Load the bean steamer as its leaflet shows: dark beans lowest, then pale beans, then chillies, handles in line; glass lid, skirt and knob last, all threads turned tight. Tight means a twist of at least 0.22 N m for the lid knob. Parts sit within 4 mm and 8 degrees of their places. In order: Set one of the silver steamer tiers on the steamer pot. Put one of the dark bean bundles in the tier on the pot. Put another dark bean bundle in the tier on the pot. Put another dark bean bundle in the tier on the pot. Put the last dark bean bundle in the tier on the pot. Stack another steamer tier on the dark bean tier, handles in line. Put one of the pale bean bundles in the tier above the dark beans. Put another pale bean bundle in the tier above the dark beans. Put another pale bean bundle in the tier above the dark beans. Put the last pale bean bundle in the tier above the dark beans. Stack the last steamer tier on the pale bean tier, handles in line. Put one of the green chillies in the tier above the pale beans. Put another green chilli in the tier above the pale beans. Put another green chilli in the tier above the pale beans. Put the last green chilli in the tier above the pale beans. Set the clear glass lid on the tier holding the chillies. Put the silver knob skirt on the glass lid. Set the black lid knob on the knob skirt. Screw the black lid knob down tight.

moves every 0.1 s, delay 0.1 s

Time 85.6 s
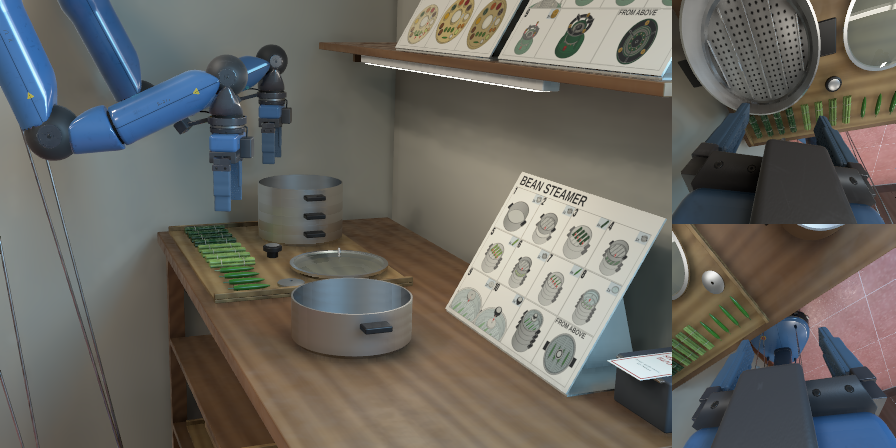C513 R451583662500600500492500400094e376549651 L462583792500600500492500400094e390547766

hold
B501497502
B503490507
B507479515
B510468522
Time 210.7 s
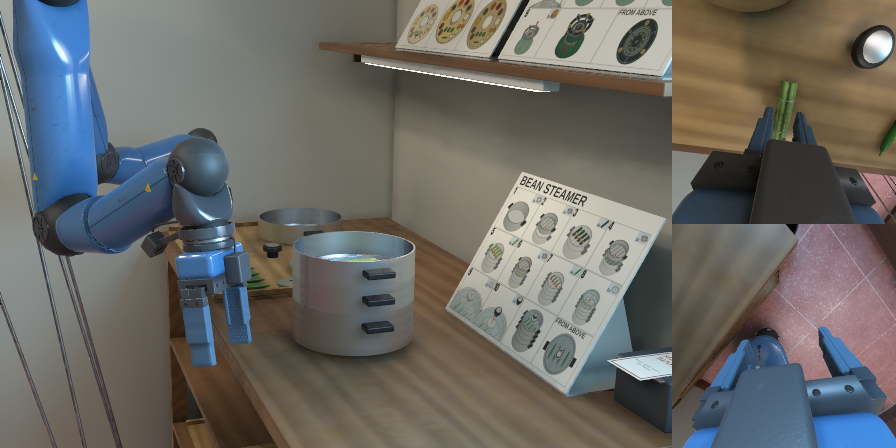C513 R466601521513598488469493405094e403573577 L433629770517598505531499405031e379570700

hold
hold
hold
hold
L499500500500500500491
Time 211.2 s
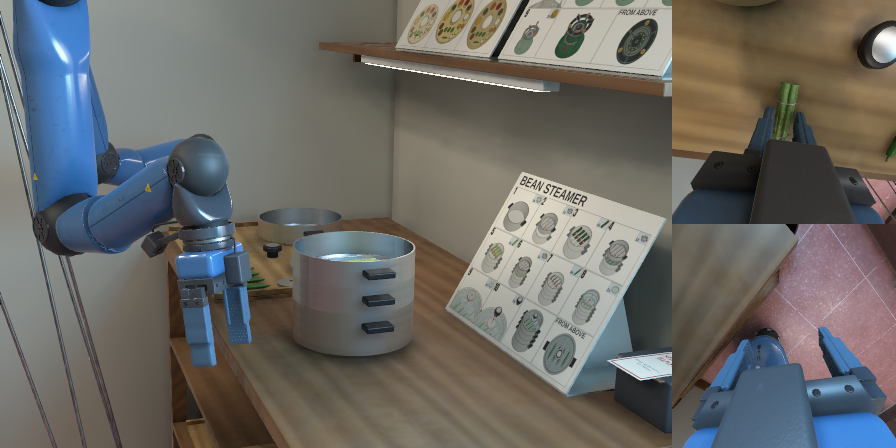C513 R466601521513598488468493405094e403573577 L433632770517598505532500405031e379570700

hold
L500500500
hold
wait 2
L500494499500500500497
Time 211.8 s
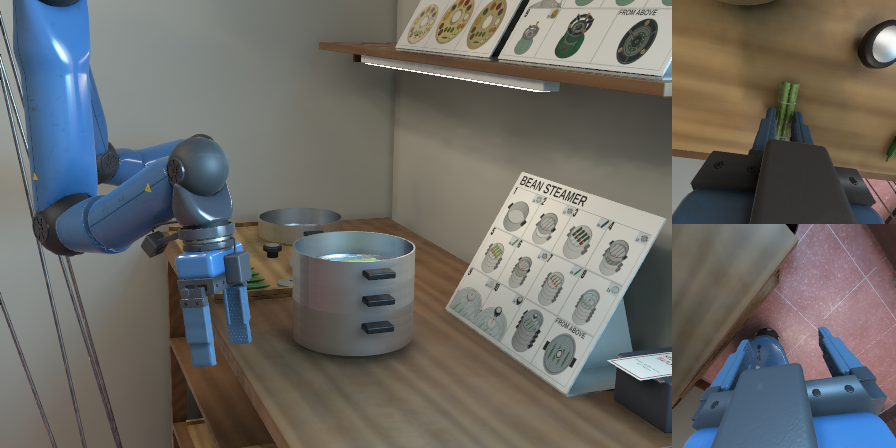C513 R466601521513598488469493405094e403573577 L433632770517598505532500405024e379570700

L500484499
L504478493
L509478483
L514480475
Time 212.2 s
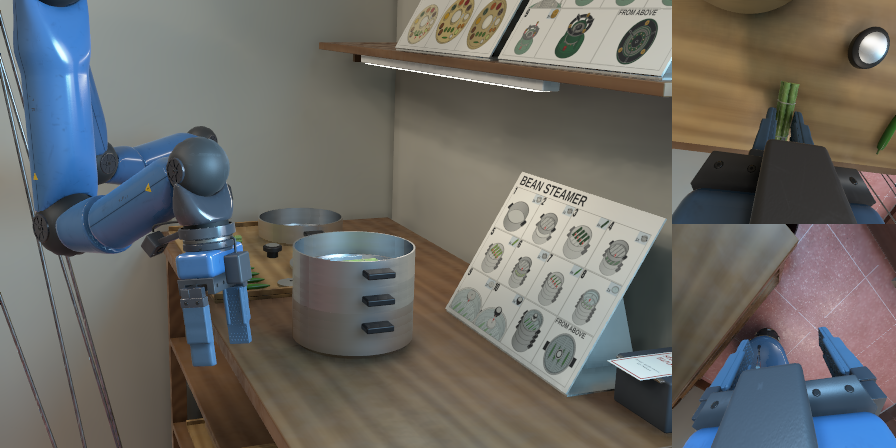C513 R466601521513598488468493405094e403573577 L434625768517598505532500405024e379570698

L518483469
L521485462
L524485458500500500500
L525486455
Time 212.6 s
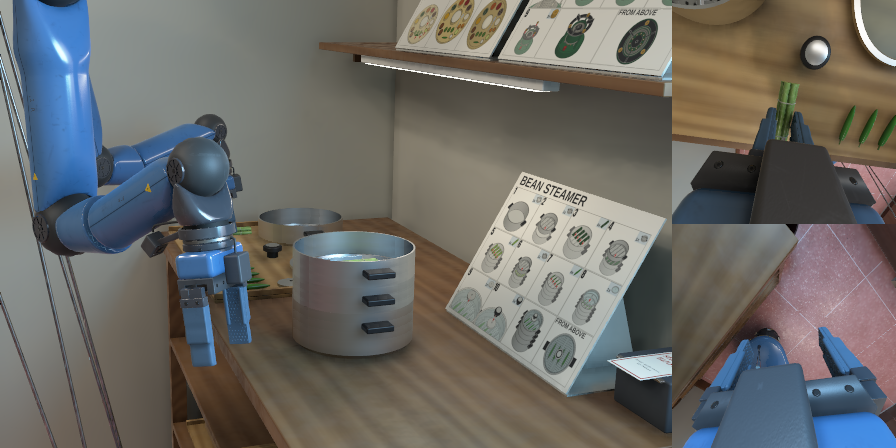C513 R466601521513598488468493405094e403573577 L443617753516598506532500405024e378571692

L525486455
L525486455
L525486455
L525486455
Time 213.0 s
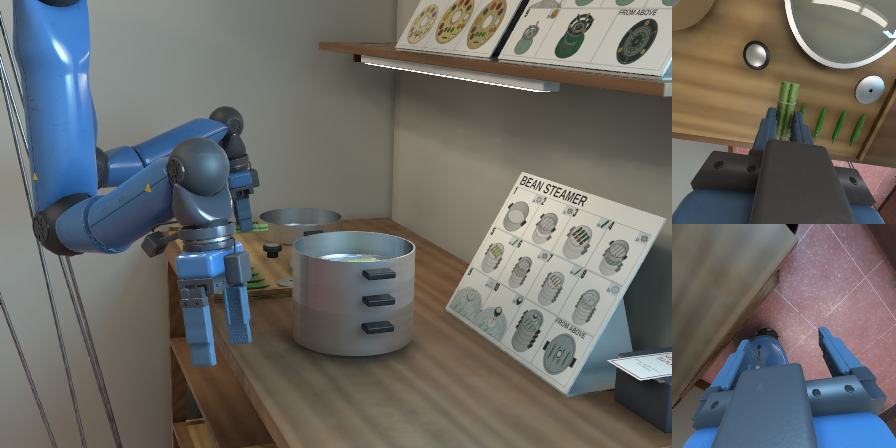C513 R466601521513598488468493405094e403573577 L453612736516598506532501405024e378572689

L526485455
L526485455
L526486454
L525486454
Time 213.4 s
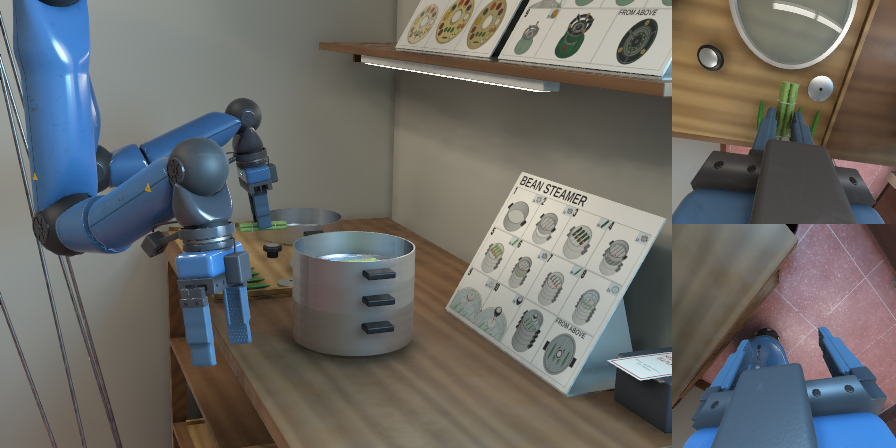C513 R466601521513598488468493405094e403573577 L464606716516598506532501405024e382571686

L525486455
L526485455499499500500
L526485455
L525486455
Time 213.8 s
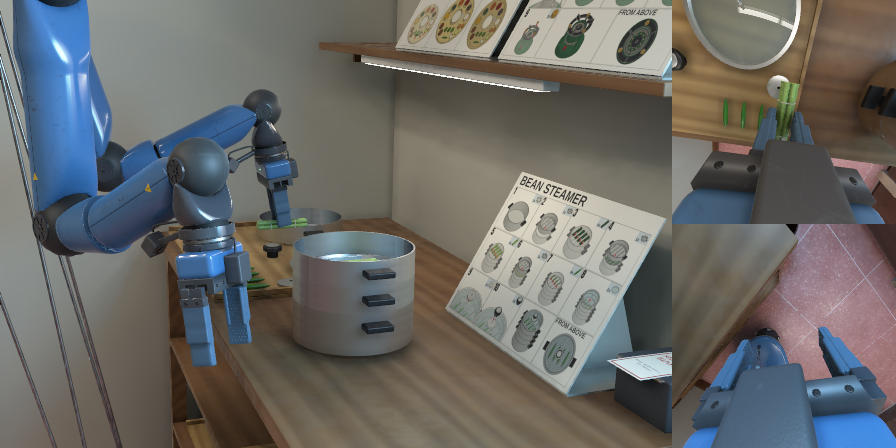C513 R466601521513598488468493405094e403573577 L477598693516599506533500406024e394568682

L525486455
L525485454
L525486455
L525486455
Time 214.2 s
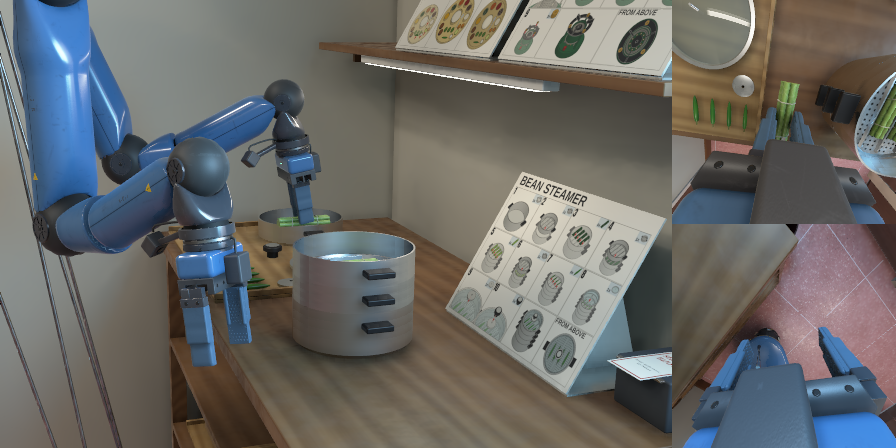C513 R466601521513598488468493405094e403573577 L487593675516599506533500406024e403565678

L525486455
L525488455
L524492457
L519499466
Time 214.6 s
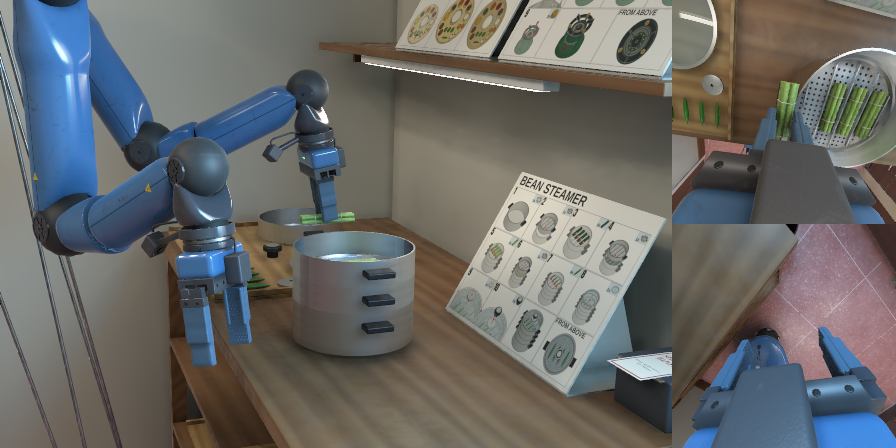C513 R466601521513598488468493405094e403573577 L500587653516599506533500406024e418555667

L512508479
L505510490
hold
hold
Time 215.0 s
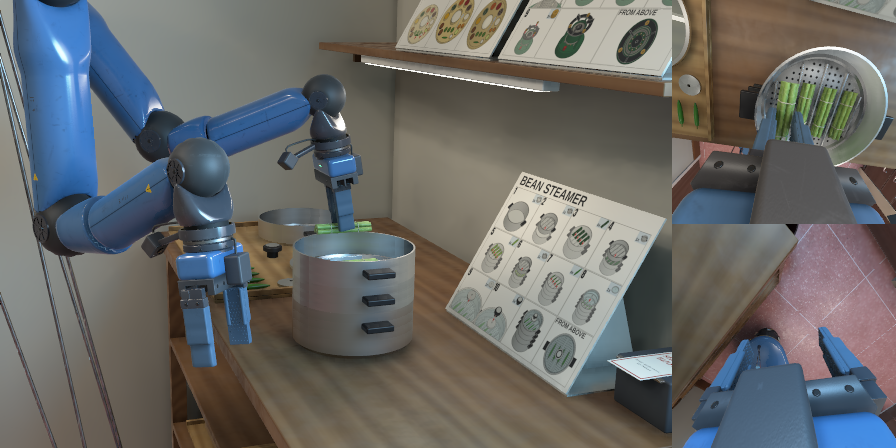C513 R466601521513598488469493405094e403573577 L504590645516599506533500406024e421553664

L500500501
hold
L500500500
hold
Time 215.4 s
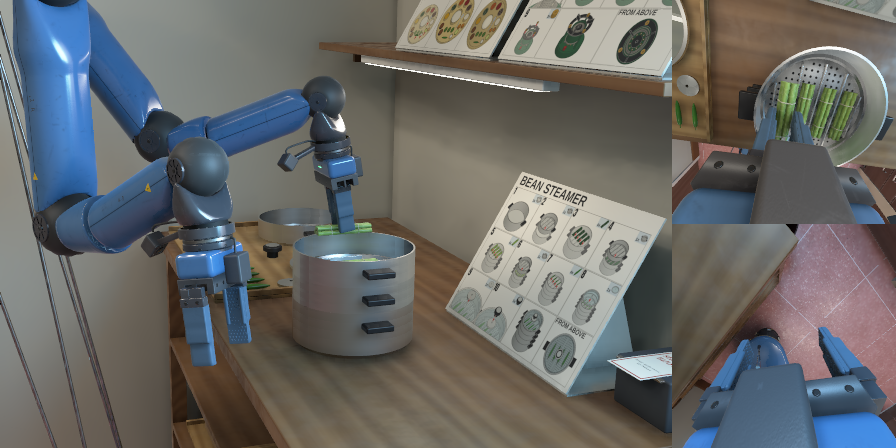C513 R466601521513598488469493405094e403573577 L504590645516599505533500405024e421553664

hold
L499508500
L499517500
L499522500
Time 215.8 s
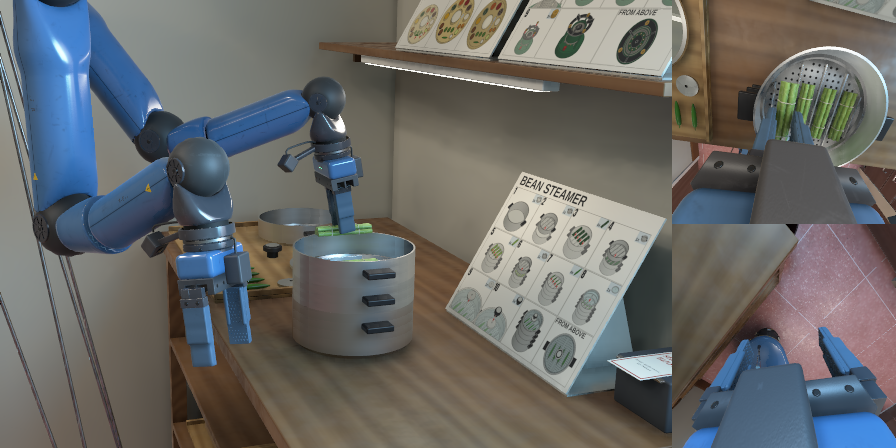C513 R466601521513598488468493405094e403573577 L504591645516599505533500405024e421553664

L499522500
L499520500
L500516500
L500509500
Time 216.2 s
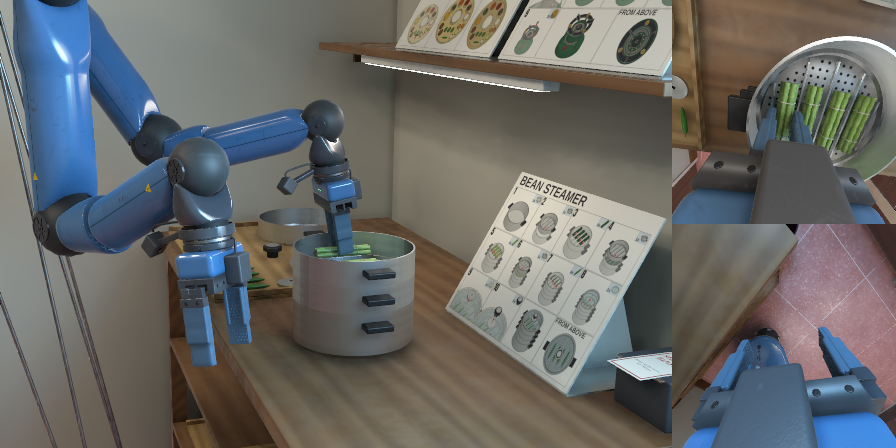C513 R466601521513598488469493405094e403573577 L504601645516599505533500405024e419555665

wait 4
L500499500500500500507
hold
hold
hold
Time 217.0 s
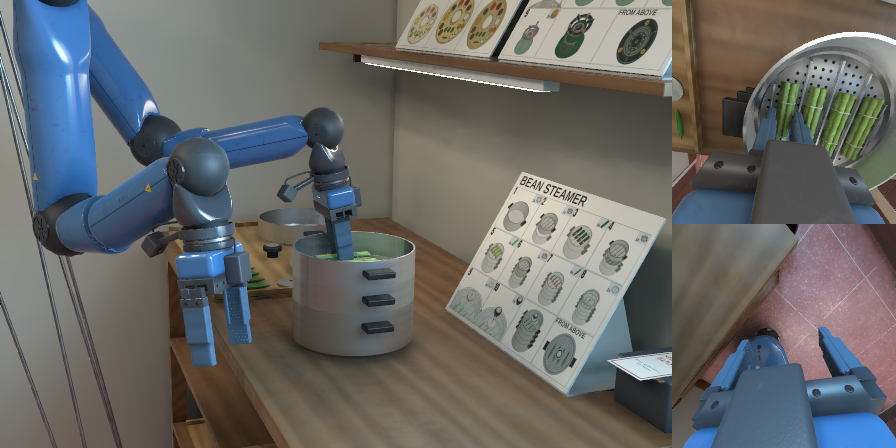C513 R466601521513598488469493405094e403573577 L504603645516599505533500405024e418555665

hold
hold
L500496500
L500489500
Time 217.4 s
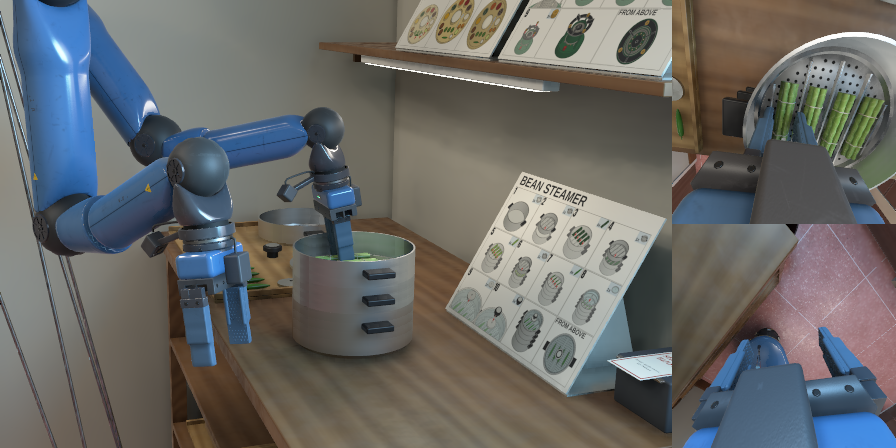C513 R466601521513598488469493405094e403573577 L504603645516599505533500405031e418555665

L500481500
L499476500
L499476500
L500481500
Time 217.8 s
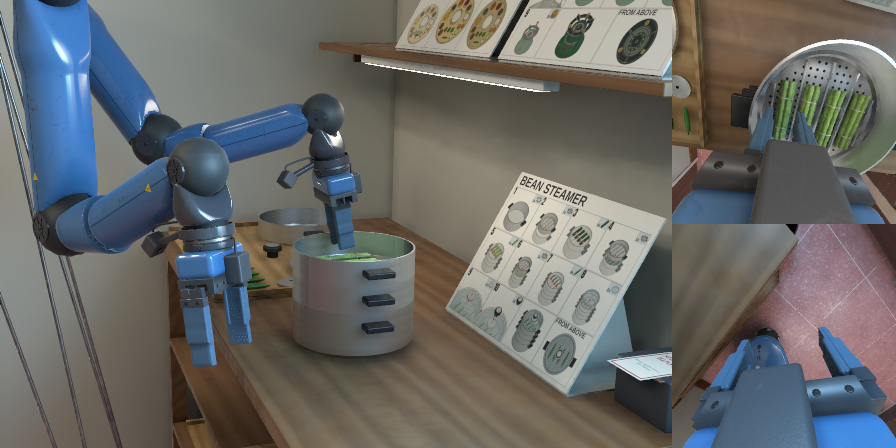C513 R466601521513598488469493405094e403573577 L504596645516599505533500405031e419554665

L501488500
L500495500
hold
hold
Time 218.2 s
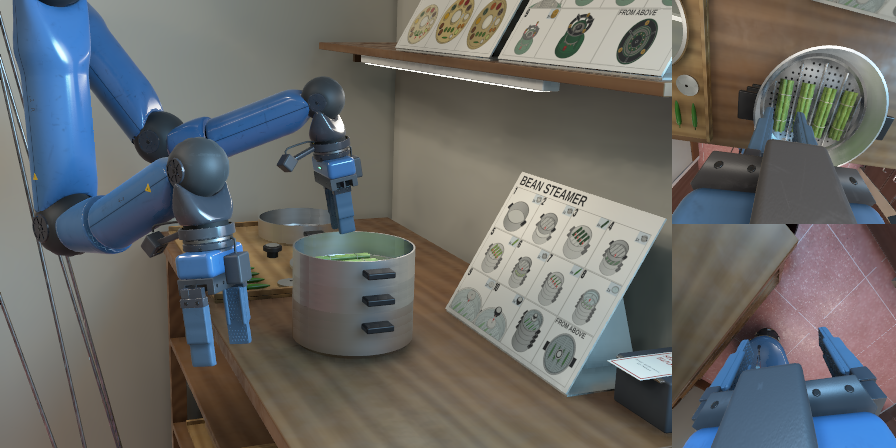C513 R466601521513598488469493405094e403573577 L504590645516599505533500405031e421553664

hold
hold
L497499511500502500500
L494498523500503500500
L492500536500503501500
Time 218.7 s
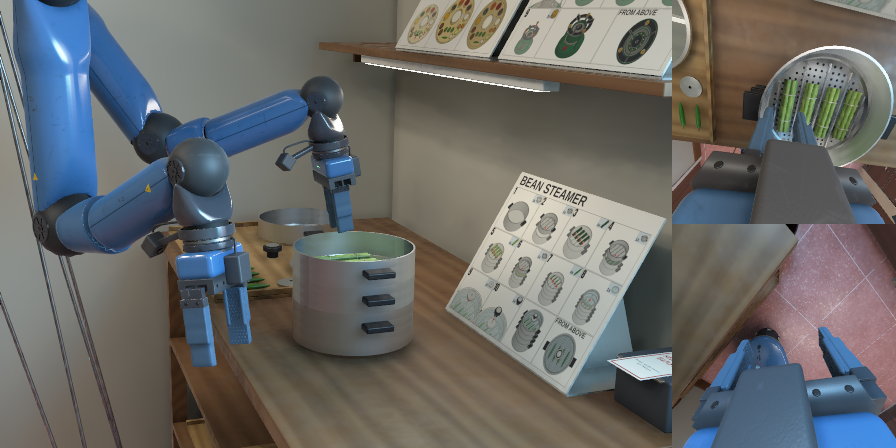C513 R466601521513598488469493405094e403573577 L503590648516599505531500405031e420554665

L489502545500503501500
L487504549500504501500
L487506550500506501500
L487507550500510502500
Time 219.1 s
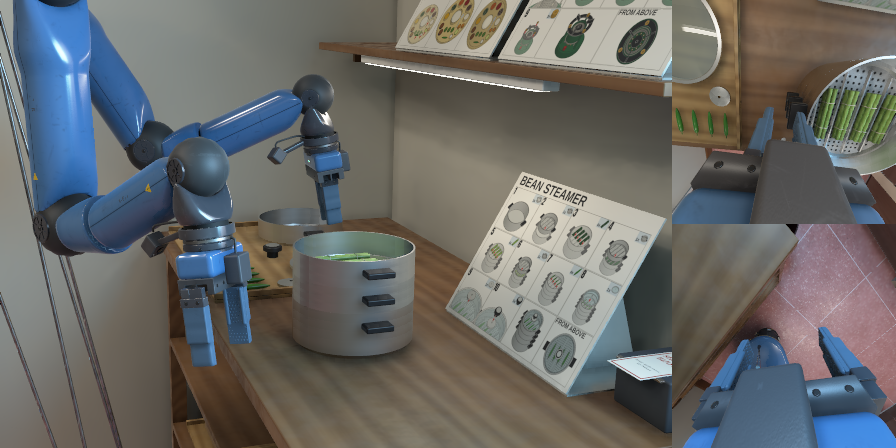C513 R466601521513598488469493405094e403573577 L498591667515599504525500403031e415559673

L487507550501513503500
L487507551501512503500
L487508551501510503500
L487509551501509502500
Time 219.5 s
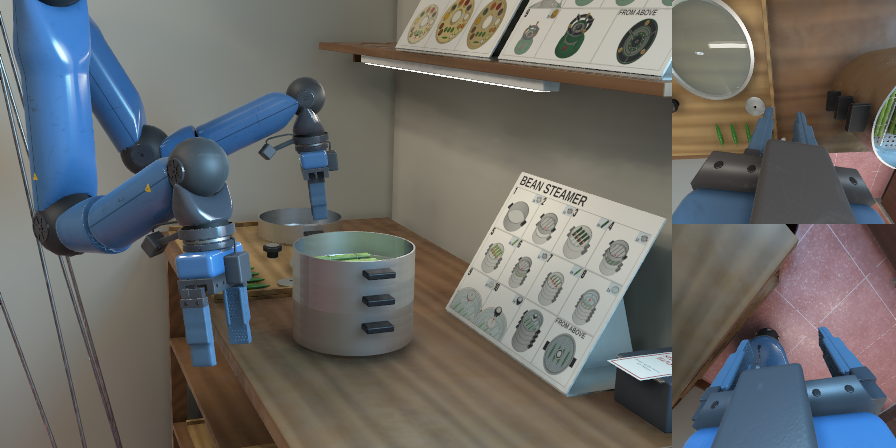C513 R466601521513598488469493405094e403573577 L492594690512599502508501400031e410562683

L487509551500509502500
L487509551500508502500
L487508551501508502500
L487508551501508502500
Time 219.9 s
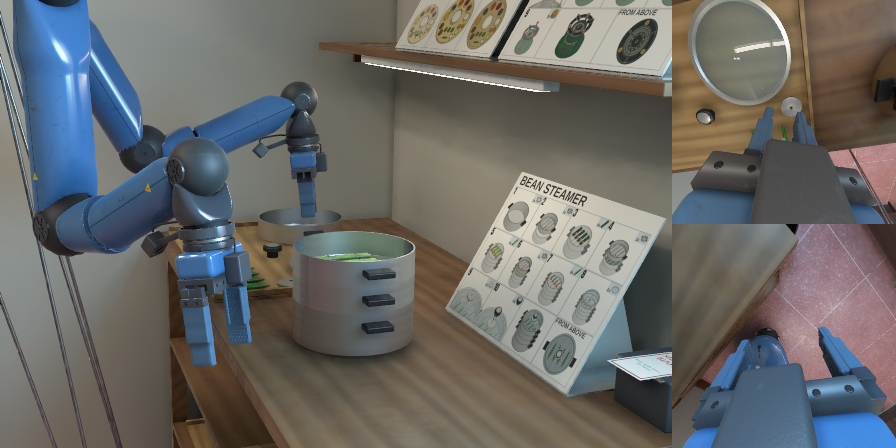C513 R466601521513598488469493405094e403573577 L486598712509600500495501400031e407563691

L487508551501508502500
L487508550501508502500
L487508551501508502500
L487508551501508502500
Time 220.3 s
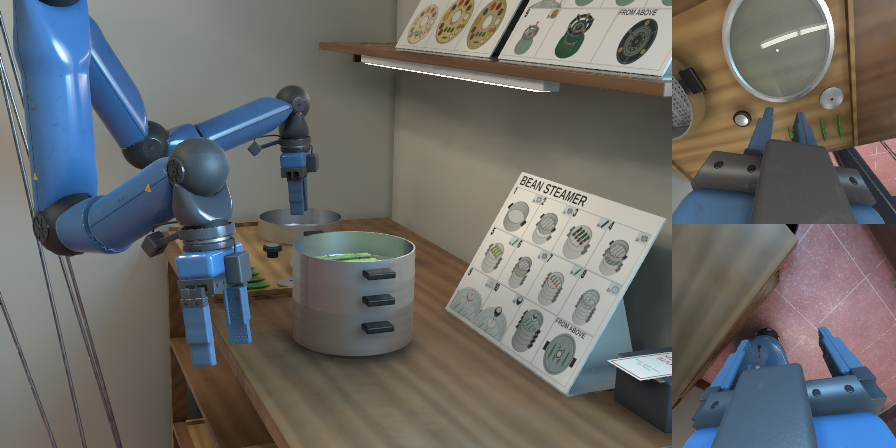C513 R466601521513598488469493405094e403573577 L480602735506600500482501402031e406561699

L487509551501508502500
L487508551501509502500
L487508551500509502500
L488509549500511502500
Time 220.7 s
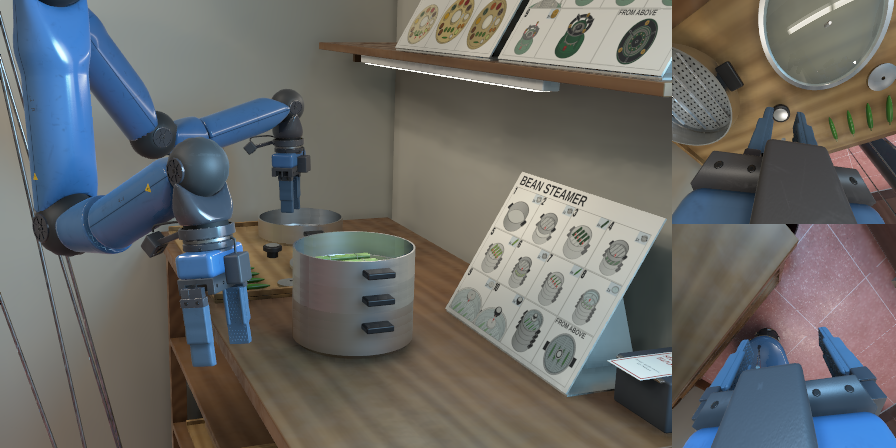C513 R466601521513598488469493405094e403573577 L474606757503600500469500405031e408557710

L488509546501512502500
L489511542501508502500
L490513537501504501500
L493514527
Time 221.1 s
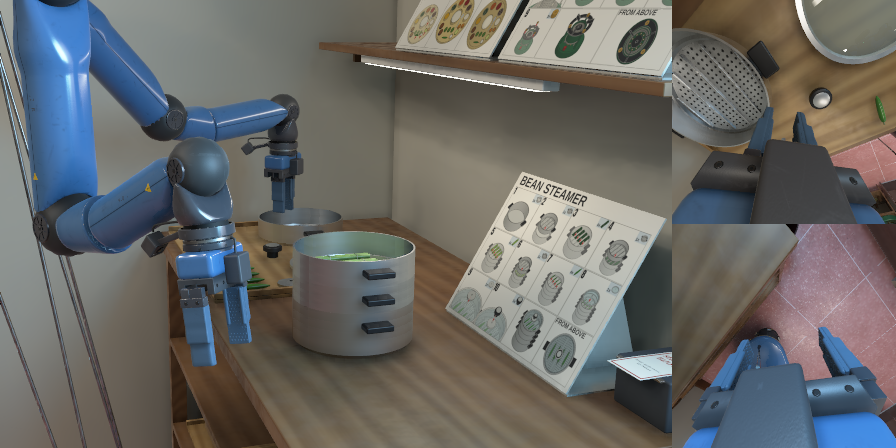C513 R466601521513598488469493405094e403573577 L468612779500600499456499410031e411548724

L496513516
L499508507
hold
hold
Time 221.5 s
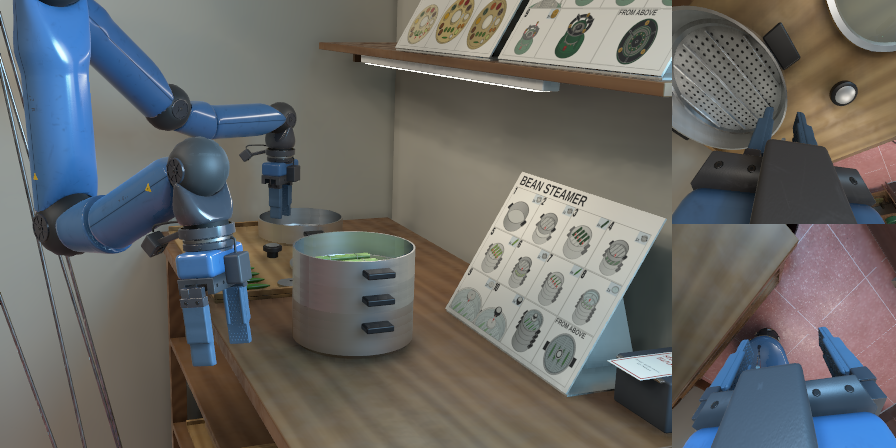C513 R466601521513598488469493405094e403573577 L467616784500600500455500410031e412545727

hold
hold
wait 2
L500508500
L499517500
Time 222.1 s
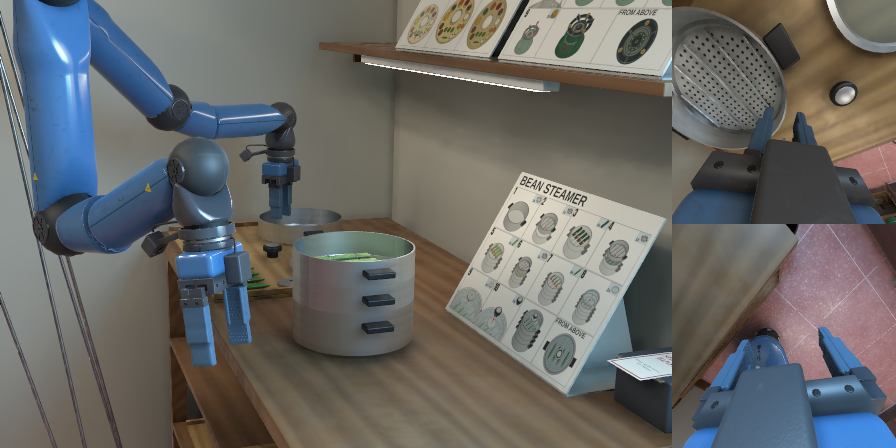C513 R466601521513598488469493405094e403573577 L468616784500600500456500410031e412545727

L499521500
L500521500
L500519500
L500516500
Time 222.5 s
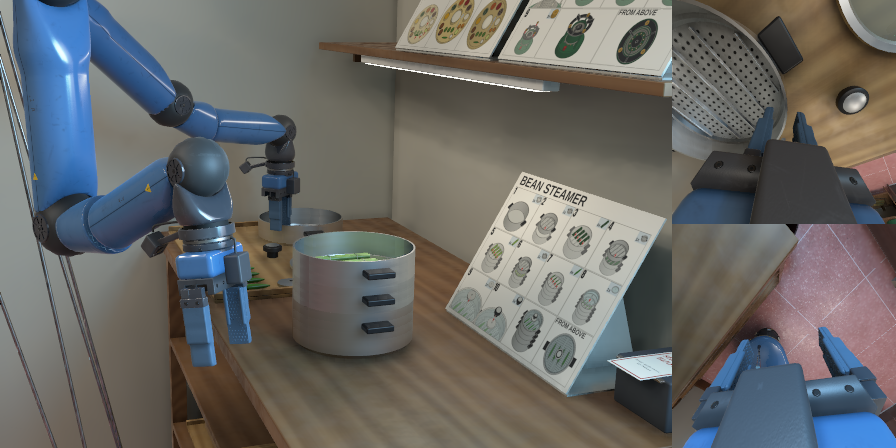C513 R466601521513598488469493405094e403573577 L467624784500600500456500410031e414543729

L500508500
L500502500
hold
hold
